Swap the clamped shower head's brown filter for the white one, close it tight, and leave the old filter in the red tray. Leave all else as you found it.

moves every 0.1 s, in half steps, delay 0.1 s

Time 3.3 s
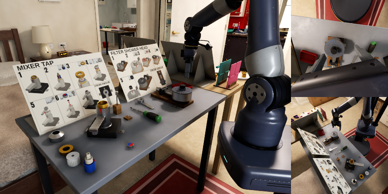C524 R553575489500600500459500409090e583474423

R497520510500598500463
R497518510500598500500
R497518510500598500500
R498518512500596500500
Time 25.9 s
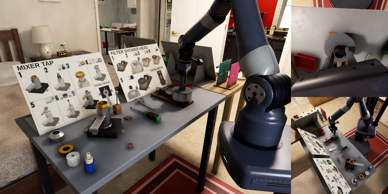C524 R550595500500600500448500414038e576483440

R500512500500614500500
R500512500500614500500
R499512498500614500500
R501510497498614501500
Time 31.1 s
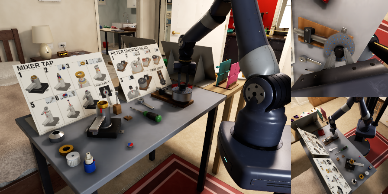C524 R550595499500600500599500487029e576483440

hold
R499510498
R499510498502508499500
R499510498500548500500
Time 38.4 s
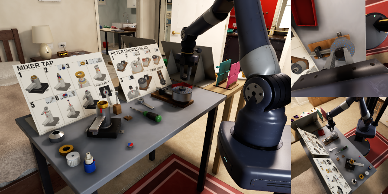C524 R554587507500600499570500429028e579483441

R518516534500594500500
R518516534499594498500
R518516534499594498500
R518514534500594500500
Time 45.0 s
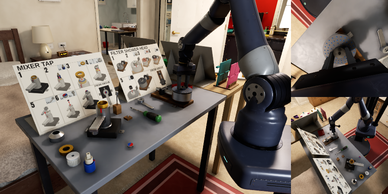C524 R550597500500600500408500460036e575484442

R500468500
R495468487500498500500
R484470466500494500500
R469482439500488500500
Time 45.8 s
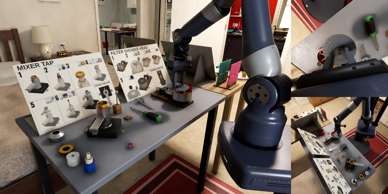C524 R539588478500600501415501447036e576476426

R470580443498482501500
R483598470498486501500
R493602488500490500500
R499590498501492502500
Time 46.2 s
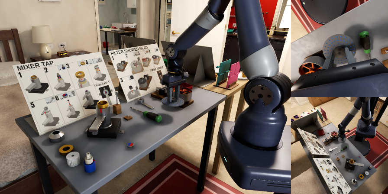C524 R533603467501600500422500437036e569479426

R502566499501494502500
R503546501
R500536500
R500532500
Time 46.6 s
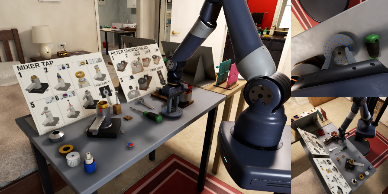C524 R533615467500600500424500434036e561485435

R500528500
R502524499
hold
hold
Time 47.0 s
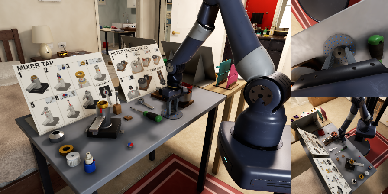C524 R533617467500600500424500434036e560486436

hold
R502514499500500500514
R502514499500500500513
R500512500
hold
R500500500
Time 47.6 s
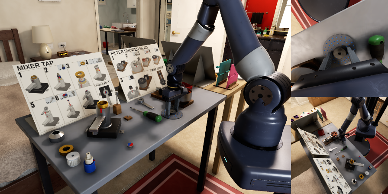C524 R533618467500600500424500434049e560487436

R502480499
R502456499500502500500
R501432497500506500500
R504418505500508500500
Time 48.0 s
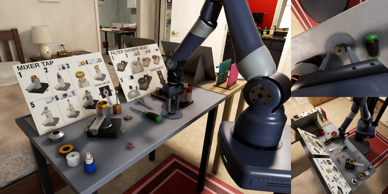C524 R533611467500600500424500435049e564483432

R512412519500510500500
R524428544498514501500
R542458576497520499500
R553484599499522498500
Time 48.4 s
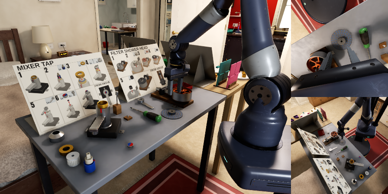C524 R537590474499600500418499443049e575476425

R558498610500524500500
R552520595500522500500
R540550572502516499500
R523566545502508499500
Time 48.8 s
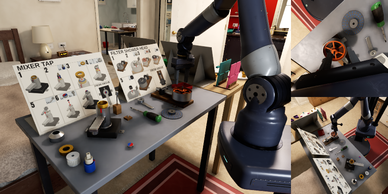C524 R547588494499600499410499456049e577479434

R509564518
R502554504502502499500
R499540498
R499532498
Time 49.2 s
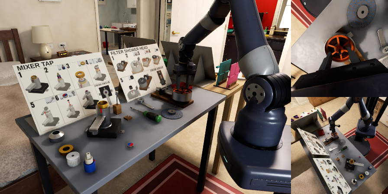C524 R550599500500600500408500460049e575484442

R499526498
R501522497
hold
hold
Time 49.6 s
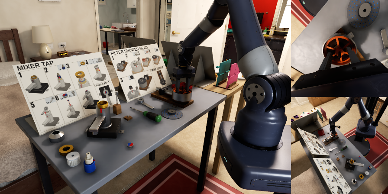C524 R550602500500600500408500460049e574486444

R500512500
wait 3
R499510498500500500466
hold
hold
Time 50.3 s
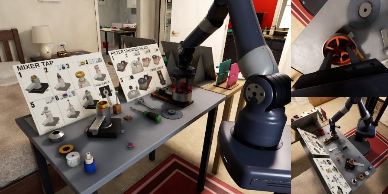C524 R550603500500600500408500460043e574486444

R502512499
hold
hold
R500504500
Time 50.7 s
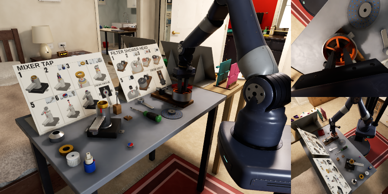C524 R550602500500600500408500460024e574486444

R500492500
R502480499
R501474497
R502470499
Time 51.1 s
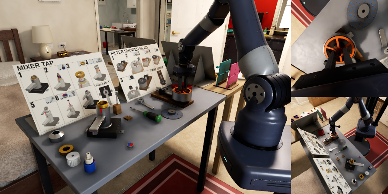C524 R550598500500600500408500460024e576484441

R500470500
R510468503
R526470507
R554482517
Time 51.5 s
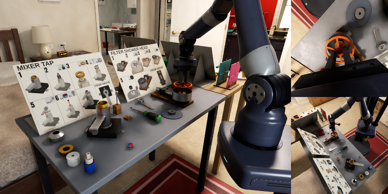C524 R552588500500600500408500460024e579480437

R585502528
R602518534
R608524536
R598536534
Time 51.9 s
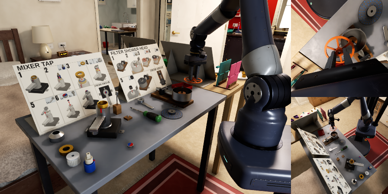C524 R567587505499600500408499460024e585480438

R582556527
R558578520
R530588509
R510592503
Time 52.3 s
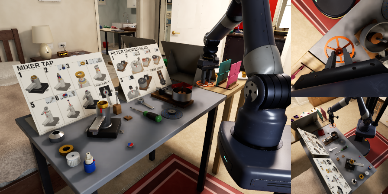C524 R585596512499600500408499460024e591485447

R502588499
R500572500
R500550500
R499538498
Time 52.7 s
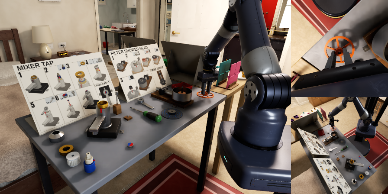C524 R586612512500600500408500460024e591492456

R499530498
R499528498
R499526498
R499522498
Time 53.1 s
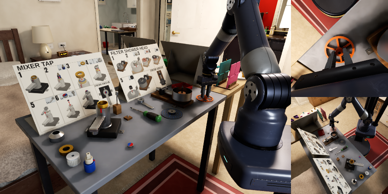C524 R586617512500600500408500460024e591494458

hold
hold
hold
R500514500500500500532
hold
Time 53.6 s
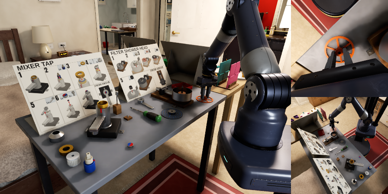C524 R586618512500600500408500460024e591495459

hold
hold
R501510497
hold
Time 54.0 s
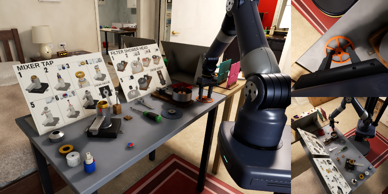C524 R586618512500600500408500460056e591495459

R499502498
R499486498
R499464498
R499444498
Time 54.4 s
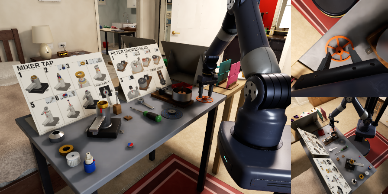C524 R586613512500600500408500460056e591492456

R497428499
R494424496
R477428490
R449442482
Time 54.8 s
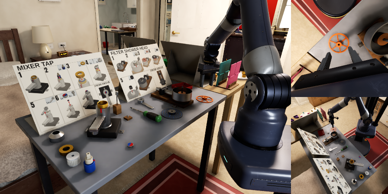C524 R585597512500600500408500460056e591486448

R425464474
R407486467
R399502464
R397506464
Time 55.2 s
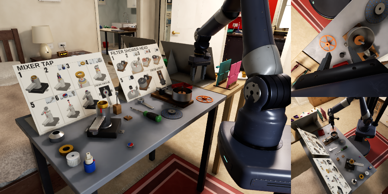C524 R568588506500600500408500460056e586481440

R410522470
R435550479
R464570486
R487574495
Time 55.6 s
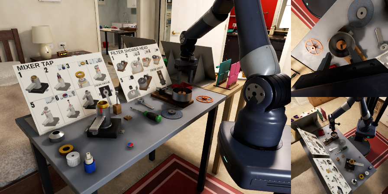C524 R551593500500600500408500460056e578482439

R497566499
R500560500
R502550499
R502538499
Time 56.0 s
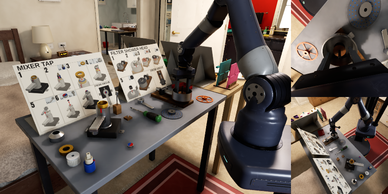C524 R550605500500600500408500460056e574487446

R500528500
R500526500
R499522498
R501516497
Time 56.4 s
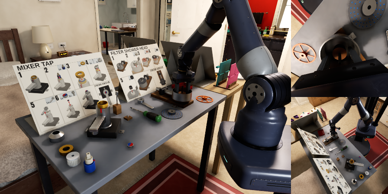C524 R550608500500600500408500460056e573488447

hold
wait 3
R500510500500500500475
hold
hold
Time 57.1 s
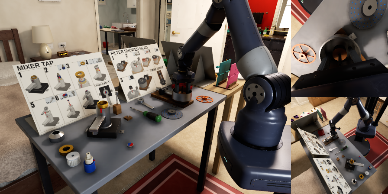C524 R550609500500600500408500460056e573489447

hold
hold
hold
R502504499
R502488499
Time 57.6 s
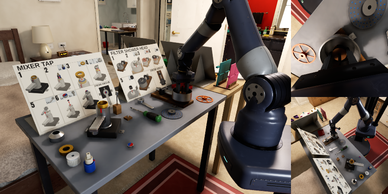C524 R550609500500600500408500460040e573489447

R502474499
R501466497
R501464497
R502464499
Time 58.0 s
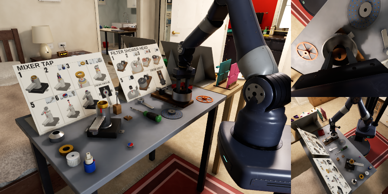C524 R550602500500600500408500460040e575485444

R502464499
R501464497
R504466509500498500500
R507468532
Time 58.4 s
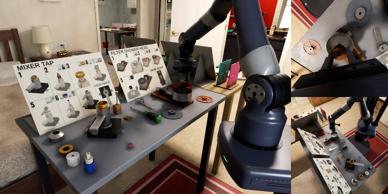C524 R550590500500600500408500460040e577481438

R511482565500496500500
R517504595500494500500
R523518614500492500500
R524522618500492500500
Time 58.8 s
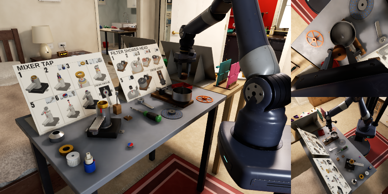C524 R552585513500600500410500457040e578485444

R522522616502492499500
R522522616502492499500
R520534608503492501500
R518554592503494501500
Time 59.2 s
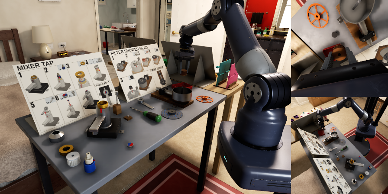C524 R558588543500600499413500451040e578506467

R512572566502494499500
R508588540
R502578514
R500552504
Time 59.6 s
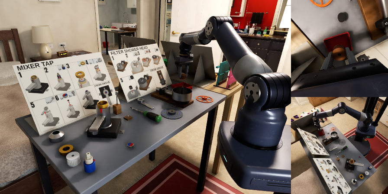C524 R560602555500600499415500448040e578521476

R499530498
hold
hold
R499500498
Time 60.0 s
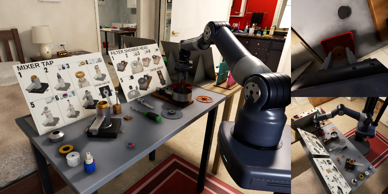C524 R560609556500600500415500448040e577524477

hold
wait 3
R501496497
R501492497
R501494497
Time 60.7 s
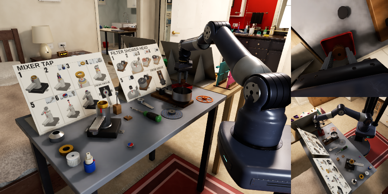C524 R560609555500600500415500448040e577524477

hold
hold
R499514498
R499528498
R500532500
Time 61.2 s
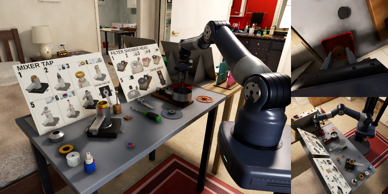C524 R560609555500600500414500448040e577524477

R502528499
R501522497
R499516498
R499508498
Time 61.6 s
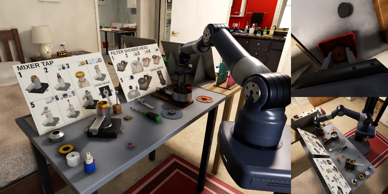C524 R560615555500600500415500448040e577527478

hold
hold
hold
R500502500500500500514
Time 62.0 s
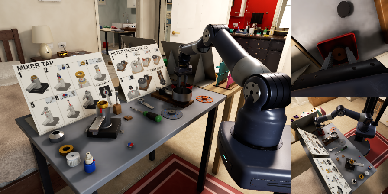C524 R560616555500600500415500448040e577527479

hold
R501500497
hold
R499498498
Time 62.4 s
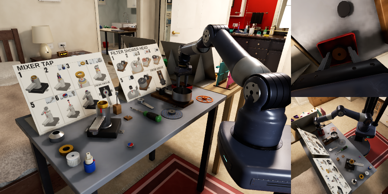C524 R560616555500600500415500448054e577527479

R499494498
R501484497
R501474497
R501464497
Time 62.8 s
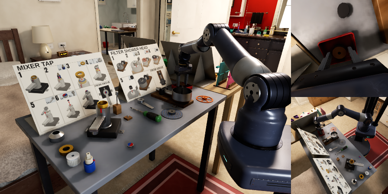C524 R560613555500600500415500448054e577526478

R499442498
R499422498
R501414497
R497414493
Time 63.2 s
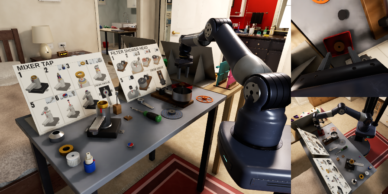C524 R560599555500600500414500448054e578521476

R485420474500496500500
R467428451500492500500
R449454423500488500500
R435482403500484500500
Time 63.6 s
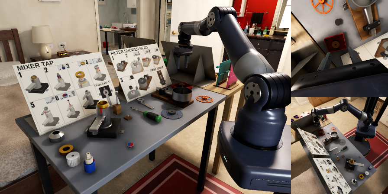C524 R555582548500600500417500445054e577510469

R429496395500482500500
R428498393500482500500
R427500394498482501500
R427508396498482501500
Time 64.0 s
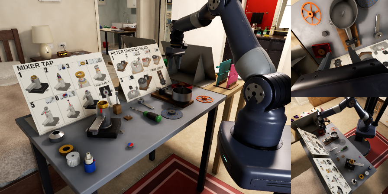C524 R540580525500600501425501434054e572494454

R427512394498482501500
R428510393500484500500
R429510395500484500500
R428510393498482501500
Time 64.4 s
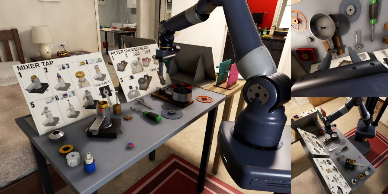C524 R524580502500600501434501425054e567486440

R429510395498482501500
R427510394498482501500
R427510394500482500500
R428510393500482500500
